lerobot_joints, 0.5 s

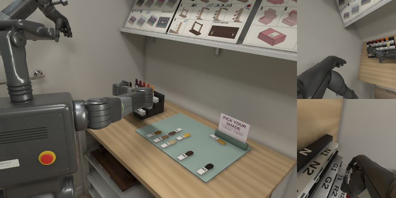R joints 83 51 -89 69 5 -46 16, 713 -520 113, 37 -87 -34, 93 37 4, 10, tips 18 30 107, 17 65 107, 6 45 62, -10 42 56, -22 42 51. L joints 136 -9 -69 39 89 -90 25, 512 -123 508, 7 -4 -100, -86 50 -8, 96, tips 15 12 123, 21 -106 124, 4 -106 125, -13 -107 122, -28 -104 102. Torso joints 223. Base. Camera -660 -179 650, 87 -30 -39, -31 -95 3
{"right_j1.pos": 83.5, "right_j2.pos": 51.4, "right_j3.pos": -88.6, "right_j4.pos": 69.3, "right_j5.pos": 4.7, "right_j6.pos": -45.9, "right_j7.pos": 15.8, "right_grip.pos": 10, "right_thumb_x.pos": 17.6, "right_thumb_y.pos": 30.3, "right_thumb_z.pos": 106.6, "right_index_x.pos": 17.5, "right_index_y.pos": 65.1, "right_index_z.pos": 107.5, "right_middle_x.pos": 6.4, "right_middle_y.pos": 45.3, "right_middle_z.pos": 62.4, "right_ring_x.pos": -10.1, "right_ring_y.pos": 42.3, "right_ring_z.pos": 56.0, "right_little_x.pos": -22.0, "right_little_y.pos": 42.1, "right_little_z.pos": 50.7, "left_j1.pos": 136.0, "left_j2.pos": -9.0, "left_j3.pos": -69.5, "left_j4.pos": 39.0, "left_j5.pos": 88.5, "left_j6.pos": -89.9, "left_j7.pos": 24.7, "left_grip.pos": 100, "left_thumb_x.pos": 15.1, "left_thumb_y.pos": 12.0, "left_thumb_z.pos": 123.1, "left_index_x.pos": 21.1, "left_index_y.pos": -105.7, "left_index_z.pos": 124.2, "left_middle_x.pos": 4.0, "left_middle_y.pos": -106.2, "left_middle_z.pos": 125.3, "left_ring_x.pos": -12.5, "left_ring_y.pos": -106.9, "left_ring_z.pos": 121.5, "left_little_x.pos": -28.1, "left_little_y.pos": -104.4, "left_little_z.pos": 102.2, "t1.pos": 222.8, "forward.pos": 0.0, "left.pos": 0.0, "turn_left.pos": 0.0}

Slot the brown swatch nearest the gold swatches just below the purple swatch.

{"right_j1.pos": 82.0, "right_j2.pos": 50.9, "right_j3.pos": -88.3, "right_j4.pos": 68.4, "right_j5.pos": 3.0, "right_j6.pos": -45.5, "right_j7.pos": 17.4, "right_grip.pos": 0, "right_thumb_x.pos": 18.3, "right_thumb_y.pos": 36.8, "right_thumb_z.pos": 103.9, "right_index_x.pos": 18.6, "right_index_y.pos": 58.2, "right_index_z.pos": 104.5, "right_middle_x.pos": 6.4, "right_middle_y.pos": 45.3, "right_middle_z.pos": 62.3, "right_ring_x.pos": -10.6, "right_ring_y.pos": 41.8, "right_ring_z.pos": 56.8, "right_little_x.pos": -21.6, "right_little_y.pos": 42.1, "right_little_z.pos": 50.5, "left_j1.pos": 136.0, "left_j2.pos": -9.0, "left_j3.pos": -69.5, "left_j4.pos": 38.9, "left_j5.pos": 88.5, "left_j6.pos": -89.9, "left_j7.pos": 24.7, "left_grip.pos": 100, "left_thumb_x.pos": 15.1, "left_thumb_y.pos": 12.0, "left_thumb_z.pos": 123.1, "left_index_x.pos": 21.1, "left_index_y.pos": -105.7, "left_index_z.pos": 124.2, "left_middle_x.pos": 4.0, "left_middle_y.pos": -106.2, "left_middle_z.pos": 125.3, "left_ring_x.pos": -12.5, "left_ring_y.pos": -106.9, "left_ring_z.pos": 121.5, "left_little_x.pos": -28.1, "left_little_y.pos": -104.4, "left_little_z.pos": 102.2, "t1.pos": 222.8, "forward.pos": 0.0, "left.pos": 0.1, "turn_left.pos": 0.0}
